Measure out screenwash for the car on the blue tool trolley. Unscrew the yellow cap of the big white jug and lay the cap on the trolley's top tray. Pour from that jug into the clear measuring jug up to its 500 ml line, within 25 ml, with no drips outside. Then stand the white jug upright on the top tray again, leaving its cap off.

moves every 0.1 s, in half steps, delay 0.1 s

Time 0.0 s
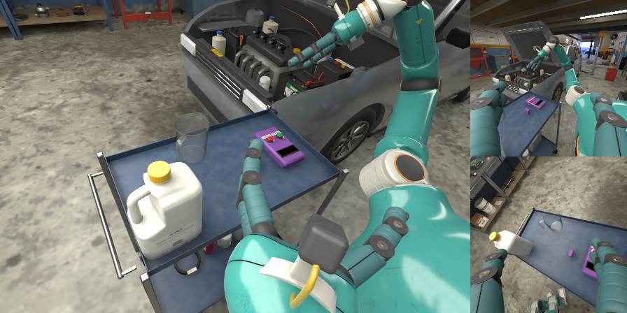C544 R547558404432573511545530584126t500425646i512574647m488574647e636570410 L526543292543507590590502457126t500575645i512426647m488426647e495607209

hold
Lt500502499i500498499m500498499
Lt500510494i500490495m500490495
Lt500519488i500480489m500480489
Lt500523482i500475484m500475484
Lt500519485i500480486m500480486
Lt500511490
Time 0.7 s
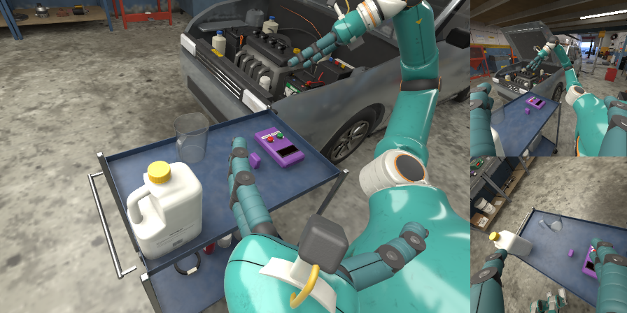C544 R547558404432573511545530584126t500425646i512574647m488574647e636570410 L526543292543507590590502457126t500595632i512406635m488406635e495607209

hold
hold
Rt500501500i500499500m500499500 L500500500499500498500t500499501i500500499m500500499
R494496495496506499500t500509500i500491500m500491500 L499504502498504486500t500491508i500510506m500510506
R486492489489512499500t500512500i500488500m500488500 L498510507494508473500t500488510i500513508m500513508
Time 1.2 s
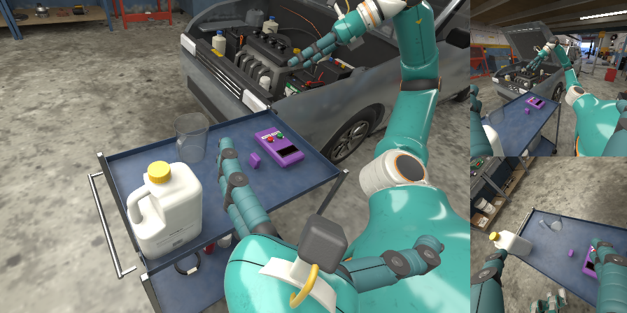C544 R547557404432573511546530584126t500426646i512573647m488573647e636570410 L526543292543506590590501457126t500601626i512399630m488399630e495607209

R478488484483518499500t500511500i500489500m500489500 L495518512491510455500t500488510i500513509m500513509
R475484478479522498500t500508499i500490499m500490499 L494522514488512441500t500487510i500512508m500512508
R472482475478524496500t500507500i500489500m500489500 L493522512487516437500t500490507i500506504m500506504
R470484476478524496500t500506500i500489500m500489500 L491520511487516437500t500494504i500507504m500507504
R470486476478526496500t500506500i500488500m500488500 L486520510487516435500t500496502i500504502m500504502
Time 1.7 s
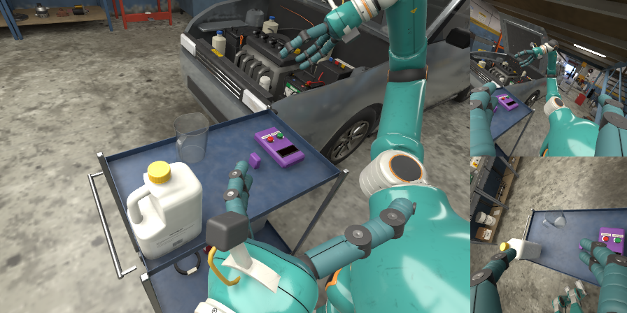C544 R541553398436576510561542567097t500441646i512555647m488555647e625565414 L525548295553490584573454449126t500584641i512415640m488415640e497618211

R472486475479526498500t500507500i500489500m500489500 L484518509487514437500t500489505i500510505m500510505
R473488479480524498500t500507500i500496500m500496500 L484514509487514443500t500498501i500501501m500501501
R476492482482522497500t500508500i500495500m500495500e419502510 L483512507489514449500t500490504i500508503m500508503
R475494480482522497500t500509500e450490500 L479514506488512447500t500505498i500498499m500498499
R476492476480524498500t500499500i500498500m500498500e460480493 L478514504488514441500
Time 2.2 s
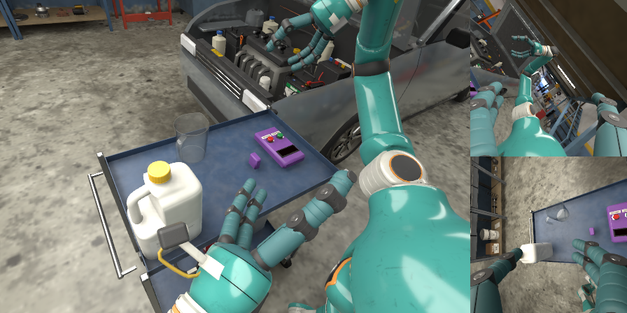C544 R534551393441580509575551541076t500451646i512544647m488544647e601565419 L520552298553470579529419449126t500576644i512423644m488423644e501630211

R474492475480526498500t500510499i500489499m500489499e466478491 L476516503488516439500
R472494475480526498500t500503500i500499500m500499500e467476489 L470518505487516437500
R470494476480528496500e469476488 L466516504489516436500
R472496477480528496500t500501500e465480488 L465518502489516436500i500499500m500499500
R472498477482528497500t500501500i500502500m500502500e471482488 L463518501489516436500
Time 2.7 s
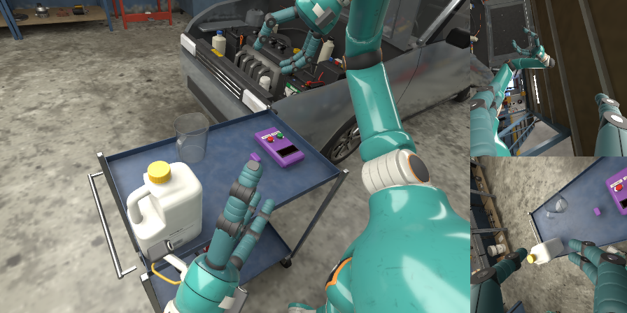C544 R526549385446584508584553511066t500457646i512540647m488540647e591558416 L512556298540449576469414459126t500582642i512420643m488420643e508640208

R470500476482528497500t500501500e473482487 L461520501491516436500
R472500475480528498500 L460520499492518438500
R472502475482528497500 L460520499492518438500
R470504478482528495500 L458522498493518435500
R472504477482528495500 L457522496493516435500
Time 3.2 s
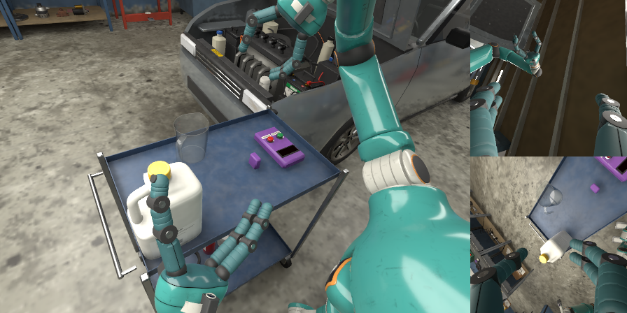C544 R518549379451587507584550479066t500458646i512541647m488541647e582554413 L500561298518437576419447475126t500582642i512419643m488419643e514645203

R472506475484528496500 L455522497493516435500
R472506475484528496500e481482485 L457522494496518437500
R472508475484530496500e487478483 L458524494497518436500
R472508475484530496500 L460524493497516436500
R470510478484530496500 L462522493497516436500
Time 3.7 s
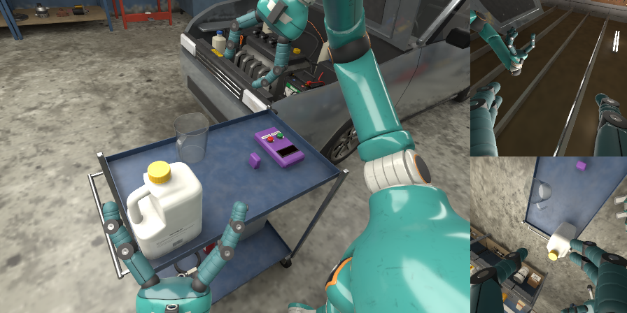C544 R511551372456590506576540448066t500458646i512541647m488541647e575549408 L488568297491438578400505492126t500582642i512419643m488419643e518646196

R470512476484530496500 L465520494497516436500
R472514475484530494500 L467520495497516434500
R472514477484530494500 L473518494497516434500
R472516477486530496500 L479516494497516436500
R472518475488530495500 L484514496497516436500
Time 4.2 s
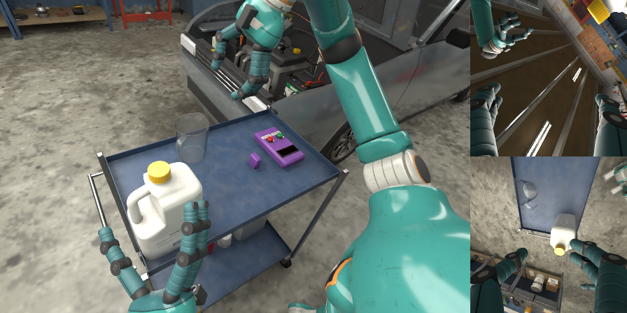C544 R503554365462592504558527423066t500458646i512541647m488541647e567547404 L478574295468453582423563506126t500582642i512419643m488419643e518640187

R470518476486530496500 L490514501497514436500
R470518478486530496500 L499514502497512436500
R472520477488530495500 L504518507499510434500
R472522475488532495500 L508520512499508434500
R472524475488532495500 L510528518499506434500
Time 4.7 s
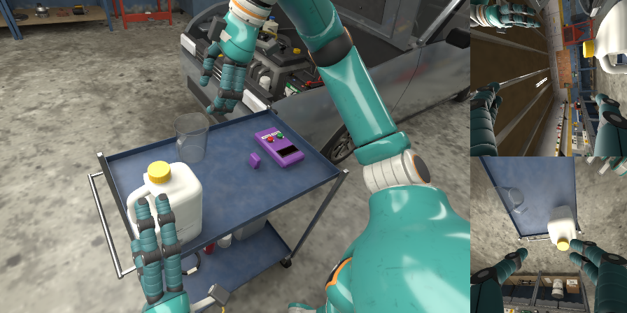C544 R495560358468595503534515407066t500458646i512541647m488541647e560547399 L477579296456478587476596512126t500582642i512419643m488419643e515630182

R472524477488530495500 L509538522499500434500
R472524477490530495500 L509546529501496435500
R472526477490532495500 L507554538503490434500
R470528476490532495500 L509560543506484436500
R470530476490532495500e479500479 L513562548508480437500
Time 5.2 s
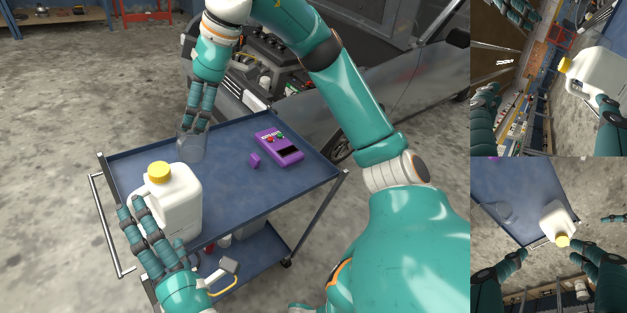C544 R487567352474596502504503400066t500458646i512541647m488541647e552547393 L479592304448507585538591516126t500582642i512419643m488419643e510634194

R472532477490532495500 L519562551511478438500e493542602
R472532477490532495500 L527560555511476440500e504538610
R472534475492532494500 L538556557514472442500e515538621
R472534475492532494500 L550550556516470441500
R475532478492528494500 L552540549514470448500
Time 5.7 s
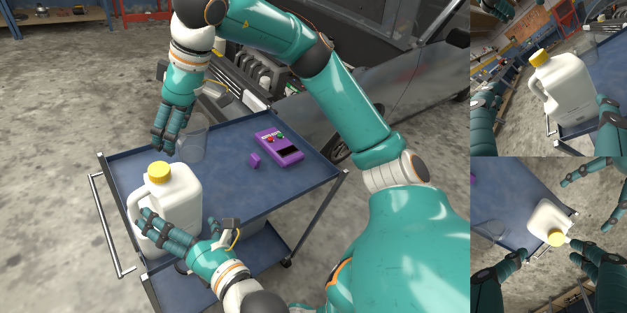C544 R479576345480598501473496404066t500458646i512541647m488541647e546548387 L487609319440530574575554539126t500582642i512419643m488419643e510646224

R480524483495522497500 L544526537511476461500
R488516489498514499500 L532516522507484475500
R494508495498506499500 L515508508503494489500
hold
hold
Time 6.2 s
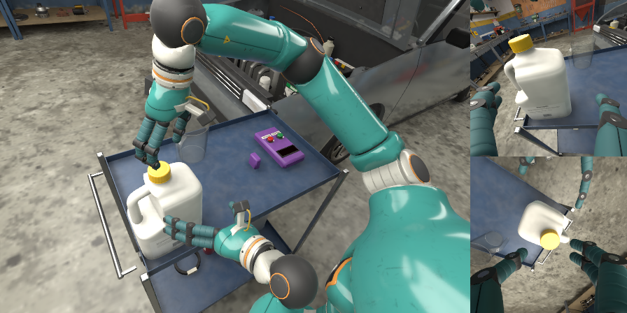C544 R475581342483599500459493409066t500458646i512541647m488541647e541550383 L495615325438540568579529554126t500582642i512419643m488419643e517651245

hold
L490510507t500496502i500502501m500502501
L480520517t500493503i500505502m500505502
L470530526t500497502i500502501m500502501
L464536532t500501500e503506489
L469530528
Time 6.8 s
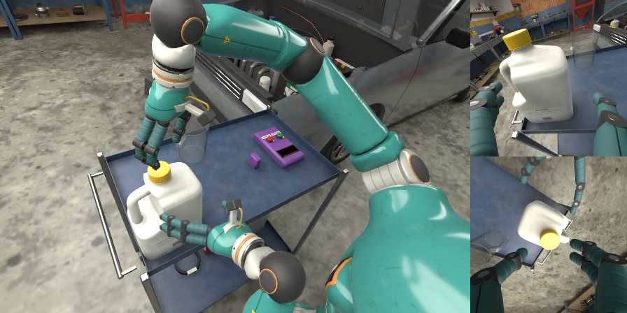C544 R475581342483599500459493409066t500458646i512541647m488541647e541550383 L491619329438540568579529554126t500577644i512422644m488422644e518653243

L477518521t500497502i500503502m500503502
L480514523t500494502i500509503m500509503
L478514525t500493502i500510503m500510503
R500500500 L482512522i500499499m500503501
L487512519m500504500
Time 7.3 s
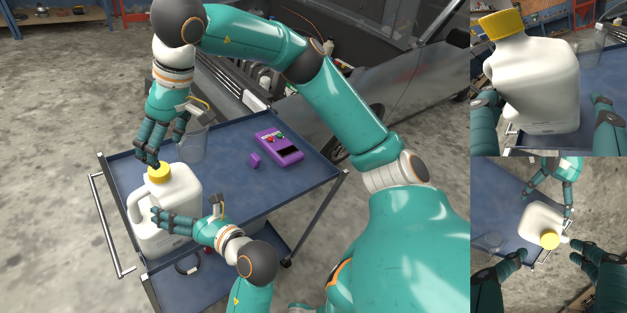C544 R475580342483599500459493409066t500458646i512541647m488541647e541550383 L484625336438540567578530555126t500574646i512425645m488428646e518653243

L489510518i500498500
L491508517t500496500i500497499m500504500
L494506514
L495506512t500498500
L497504509t500494502i500509504m500507501
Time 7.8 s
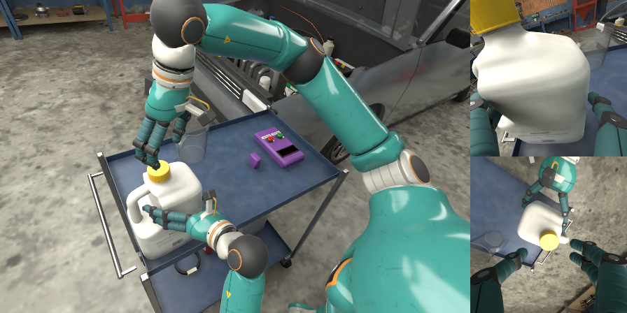C544 R475580341483599500459493409066t500458646i512541647m488541647e541550383 L481627339438540567578529555126t500569646i512416641m488433647e518653244

Lt500481505i500519508m500517503
L502502506t500467504i500529510m500527503
Lt500465503i500530510m500525503
Lt500464502i500526508m500524502
Li500521507
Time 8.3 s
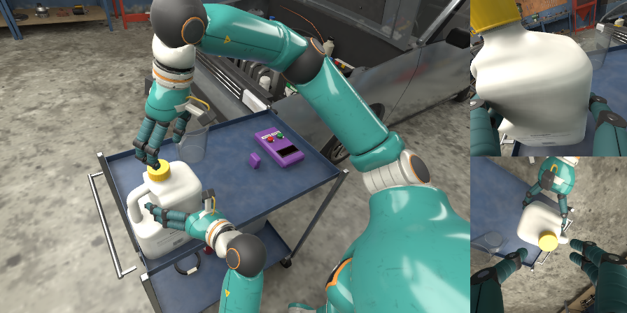C544 R475580341483599500459493409066t500458646i512541647m488541647e541550383 L480627340438539568578529555116t500565648i512424644m488441648e518653245

Lt500463501i500519506
Li500518506m500524501
hold
hold
R494510502501500496500
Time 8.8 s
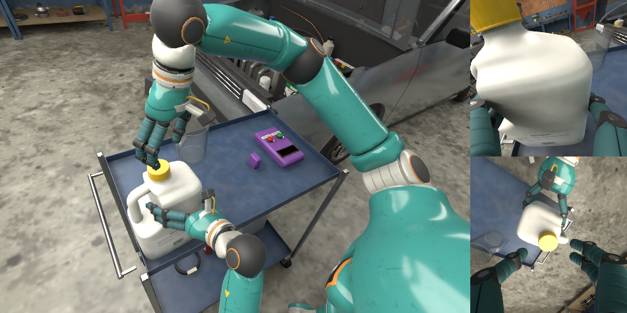C544 R475580341483599500459493409066t500458646i512541647m488541647e541550383 L480627340438539568579529555114t500565648i512426644m488441648e518653245

R488520502501500489500
R480534502499500484500
R476542503501500481500
R478542504501500483500e474514470
R484538503500500487500e485506477 Li500517506
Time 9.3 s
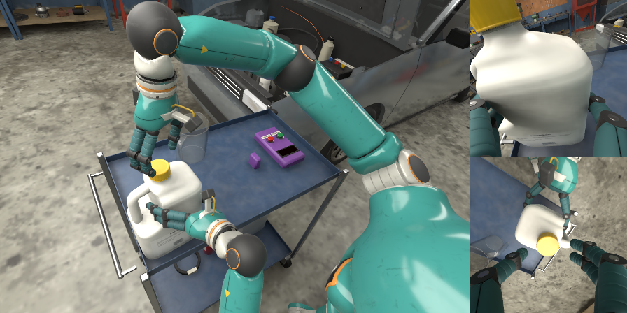C544 R472587342494600500459498409066t500458646i512541647m488541647e536553378 L480627340438539568578529555114t500565648i512426644m488441648e518653245

R492534502e494504493
R499530502
R501522502
R499516502
R499508502
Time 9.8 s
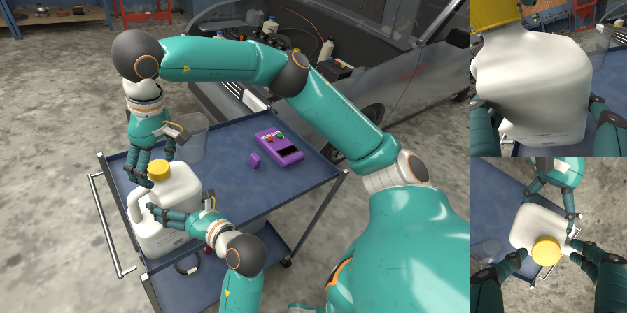C544 R470596342500600500459500409066t500458646i512541647m488541647e534555377 L480627340438539568578529555115t500565648i512425644m488441648e518653245

hold
hold
Rt500504500i500496500m500496500
Rt500505500i500495500m500495500
Ri500495500m500495500 Li500516506m500525502
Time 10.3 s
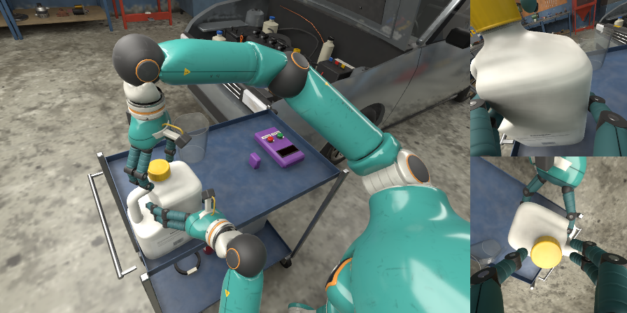C544 R470597342500600500459500409065t500459646i512541647m488541647e534556377 L480627340438539568579529555115t500565648i512425644m488441648e518653245

Rt500505500i500495500m500495500
Rt500505500i500495500m500495500
Rt500505500i500495500m500495500
Rt500501500i500495500m500495500
Ri500495500m500495500
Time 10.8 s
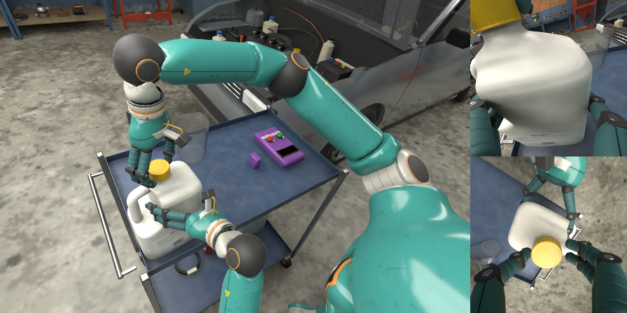C544 R470597342500600500459500409051t500465646i512533647m488533647e534556377 L480627340438539568578529555115t500565648i512424644m488441648e518653245

Rt500499500i500495500m500495500
Ri500495500m500495500
Ri500494500m500494500
Ri500494500m500494500 Li500516506m500526502
Ri500494500m500494500
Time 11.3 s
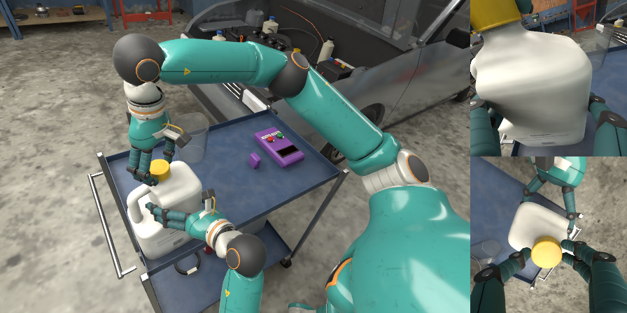C544 R470597342500600500459500409045t500465646i512526647m488526647e534556377 L480627340438539568578529555115t500565648i512424644m488441648e518653245

Rt500506499i500496499m500496499
Rt500520495i500487496m500487496
Rt500532489i500479492m500479492
Rt500535487i500475490m500475490
Rt500535487i500474490m500474490 Li500515505
Rt500534487
hold
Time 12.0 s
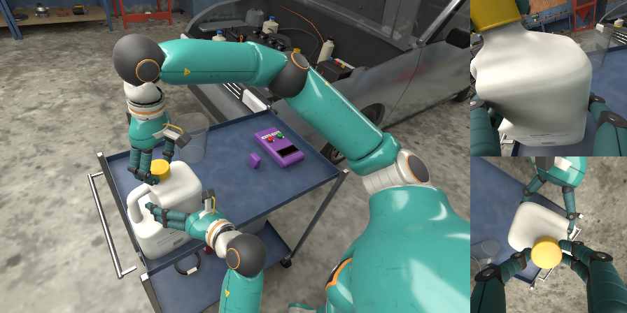C544 R470597342500600500459500409038t500468645i512523647m488523647e534556377 L480627340438540568579529555115t500564648i512425643m488440648e518653245

hold
R500500500500478500500
R500500500500452500500
R498500501500424500500
R500500500499400498500 Lt500464501i500513505m500528501
R500500500500390500500i500473489
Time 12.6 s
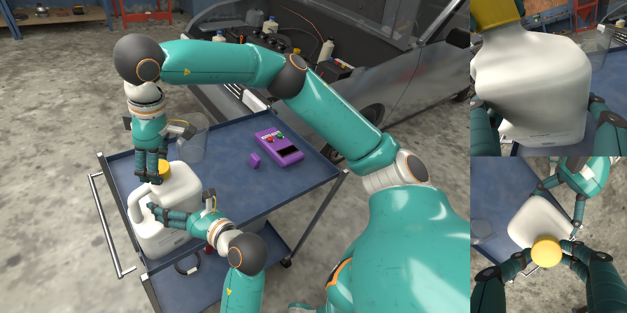C544 R470597342500600500500500400038t500468645i512524647m488522647e533557378 L480627340437539567578528556114t500564648i512425643m488440648e519653245

R500500500500388500500
R498500501500390500500
R496502501501392502500
R498502501501392502500
R496502501500392500500
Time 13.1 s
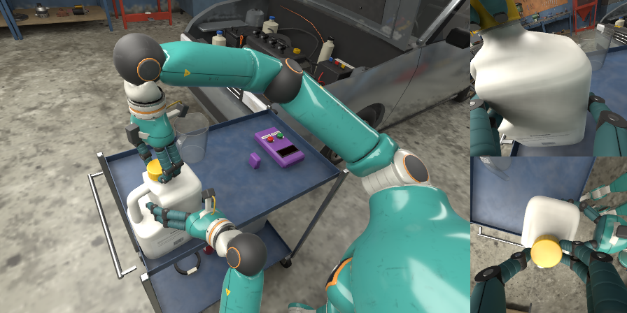C544 R470597342500600500586500448038t500468645i512524647m488522647e532560378 L480627340438539568578528555114t500564648i512425643m488440648e519653245

R496502499500392500500
R496502499501392502500e498502499
R495502497499394502500e504490499
R495502497498394501500 Li500512505m500528502
R493502498499392502500t500531488i500471488m500473489
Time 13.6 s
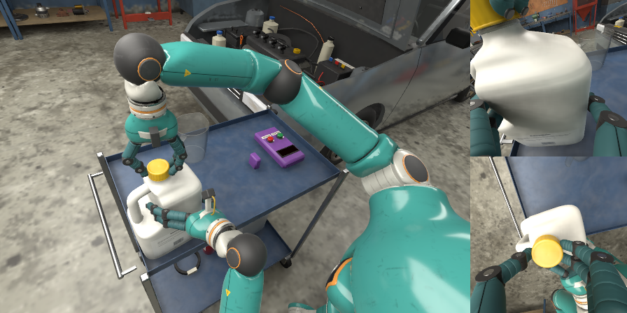C544 R471596342500600500589499545038t500469645i512525647m488523647e532561378 L480627340438539568578528556114t500564648i512425643m488440648e519653245

R493502498499392502500
R495502497501394502500e499494496
R494504495498392501500e503486495
R494504495498392501500
R494504495498394501500
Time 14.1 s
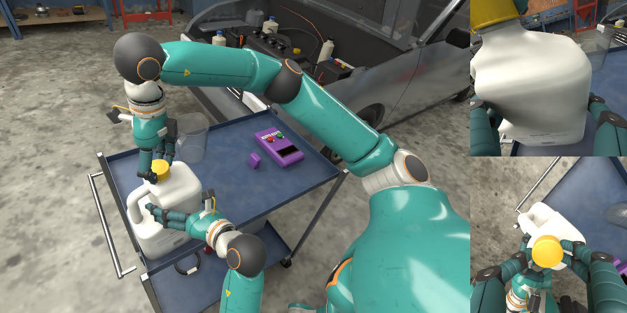C544 R470596343500600500508500600038t500470645i512525647m488523647e532560378 L480627340438539568578528556115t500564648i512424643m488440648e519653245

R494504495498392501500
R496504495498392501500e504492499
R496504495498392501500
R496504495498394501500
R496504495498394501500
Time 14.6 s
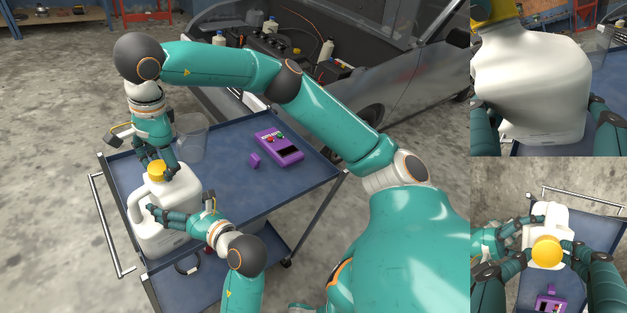C544 R470596343500600500419500559038t500469645i512524647m488523647e532560378 L480627340438539568578528556115t500564648i512424643m488440648e519653245

R497504497500392500500
R497504497500392500500 Li500512505m500529502
R499504496498400501500
R499498498498438501500
R500490500500478500500
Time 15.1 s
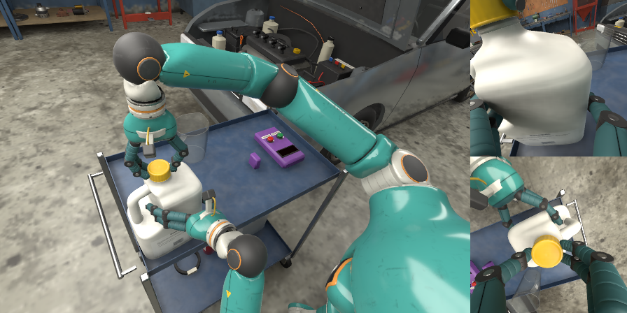C544 R470596342499600500405499469038t500469645i512524647m488523647e531563378 L480627340438539568578528556115t500564648i512423643m488440648e519653245

R499484498
R499486498
R500492500
R500496500
hold
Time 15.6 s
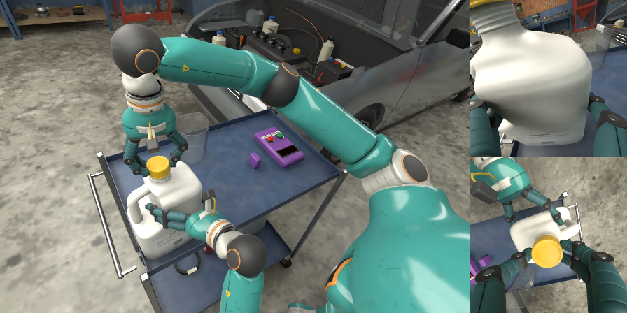C544 R470593342499600500407500465038t500469645i512524647m488523647e531562377 L480627340438539568578528555115t500564648i512423643m488440648e519653245

hold
R502488499
R504474501500502506500e512480505
R516460506499506517500
R528454517499514525500 Li500511505
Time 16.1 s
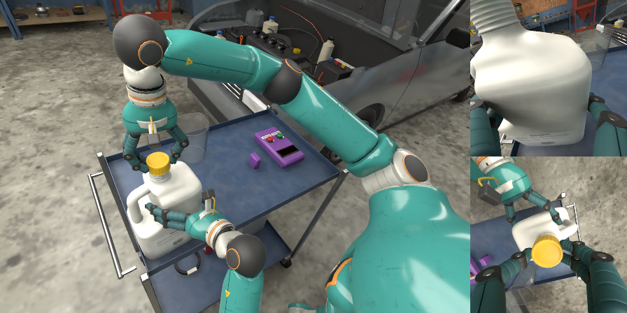C544 R471589342496600500406496466038t500469645i512524647m488523647e532560377 L480627340438539568578528555115t500564648i512423643m488440648e519653245

R540470536498530520500
R547490551492546509500
R547504559489554499500
R546510561491556497500
R545516560492558494500
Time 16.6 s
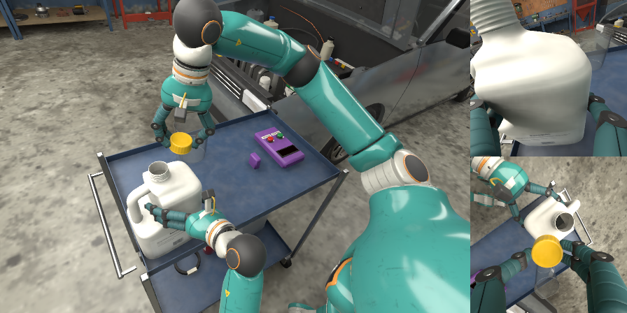C544 R482584354484599500401484503038t500469645i512524647m488523647e544558393 L480627340438539568579528555116t500564648i512422643m488440648e519653245

R544518556492558494500
R541522552493558496500e549504539
R538528549493558496500
R537530547493558496500
R535534546492558494500
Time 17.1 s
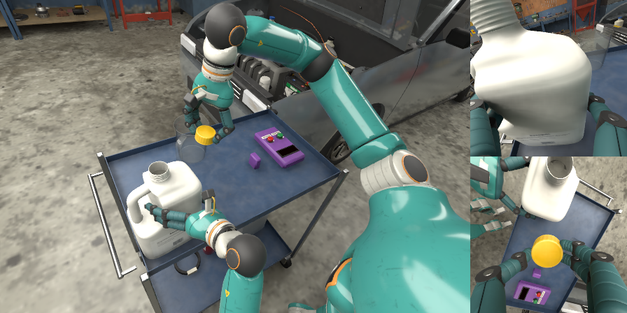C544 R494591368488599500418489556038t500469645i512524647m488523647e558560406 L480627340438539568579528555116t500564648i512422643m488440648e519653245

R532540543494558493500
R531542541494558495500
R528546538495558497500
R525550534494558495500
R524554530496558495500e536508516
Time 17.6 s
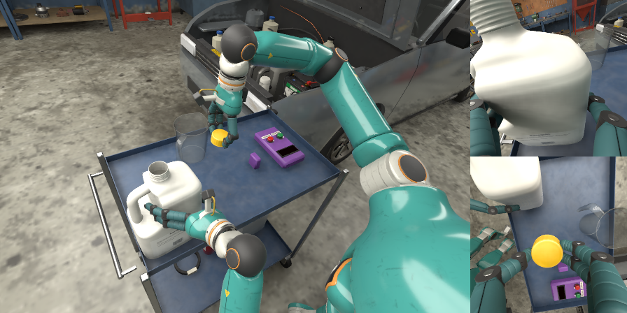C544 R502602379491600500460496592038t500469645i512524647m488523647e570564413 L480627340438539568579528555116t500564648i512422643m488440648e519653245

R523558529496560495500 Li500511505m500530502
R520560525497558497500
R518566524497558497500
R515570523497558497500
R512574519497558497500
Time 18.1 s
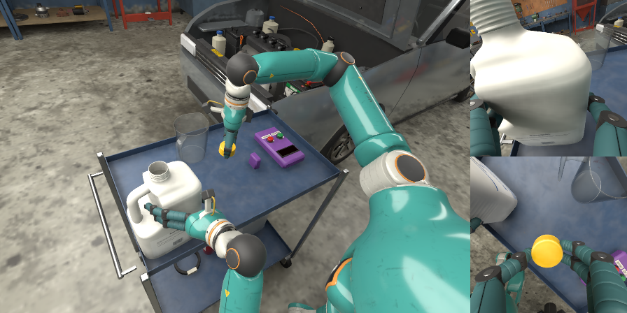C544 R508619386495600500515500599038t500469645i512524647m488523647e578568417 L480627340438539568579528555116t500564648i512421643m488440648e519653245

R511578516497560497500
R510580512499560496500
R507586510499558496500
R504588507499556496500
R504582505499548498500e490514501
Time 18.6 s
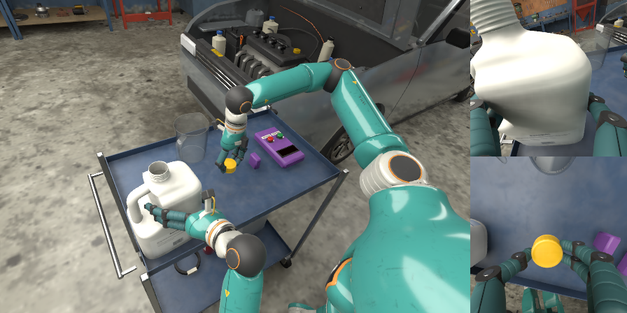C544 R511642390499600500566501575038t500469645i512524647m488523647e580573419 L480627340438539568579528555116t500564648i512421643m488440648e519653245

R501572504499536498500
R501554502500520500500
R500538500
R500524500500500500500
R500514500
